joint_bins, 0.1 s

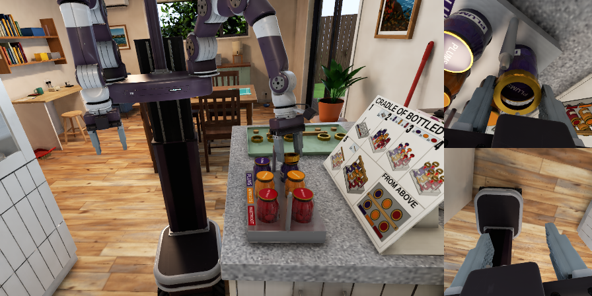R joints -10 23 33 112 0 14 -3, 363 -136 174, -1 0 -100, 23 -97 0, 68. L joints 33 39 37 80 17 13 147, 454 425 126, 22 7 -97, -27 96 0, 56. Torso joints 942. Base. Camera 1096 170 480, -90 6 -43, 10 99 -6

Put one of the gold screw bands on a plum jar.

128 128 128 128 128 128 128 184 127 129 127 127 127 128 130 126 128 128 128 128
